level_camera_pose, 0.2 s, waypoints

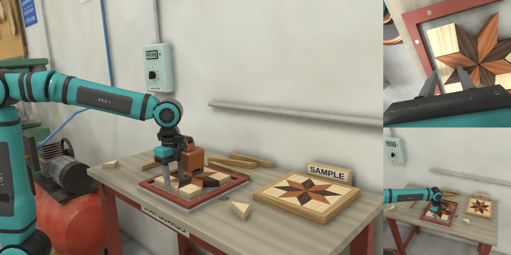R -83 391 956, 0 100 0, 75 0 66, 47. Camera 1291, -2 22 97, 100 7 0
R479598489500600500575500566047

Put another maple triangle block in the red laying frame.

R483594486500600500575500566047
